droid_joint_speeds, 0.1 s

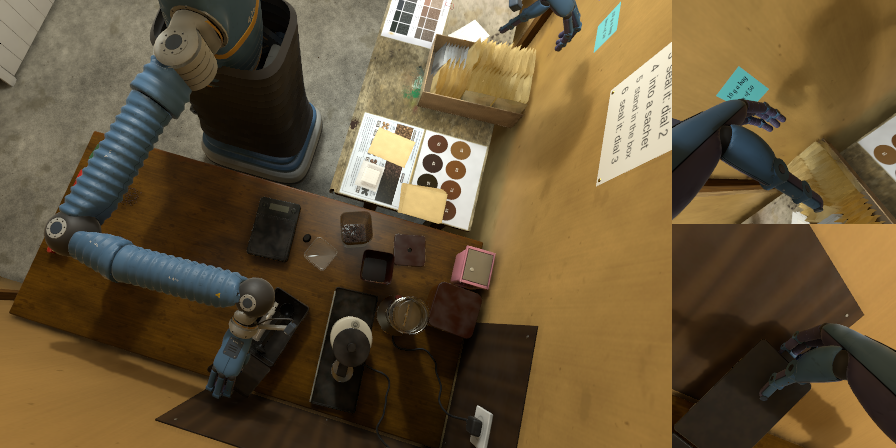R joints 107 105 -92 107 21 -102 88, 417 -978 962, -7 -50 -86, -12 -85 51, 44, tips 15 12 144, 23 71 142, 6 71 142, -11 72 138. L joints 100 13 -53 77 49 -104 47, 874 -14 1158, 0 0 -100, -100 0 0, 116, tips 15 27 139, 23 -111 142, 6 -111 142, -11 -112 137. Torso joints 229. Camera 600 -772 1982, -5 22 -97, 96 28 1

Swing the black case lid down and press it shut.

[-0.02, -0.03, 0.09, 0.29, 0.13, -0.11, -0.02, 0.63, 0.000, 0.000, 0.000, 0.000, 0.000, 0.000, 0.000, 0.000, 0.000, 0.000, 0.000, 0.000, 0.00, 0.00, 0.00, 0.00, 0.00, 0.00, 0.00, 0.00, 0.000, 0.000, 0.000, 0.000, 0.000, 0.000, 0.000, 0.000, 0.000, 0.000, 0.000, 0.000, 0.000]
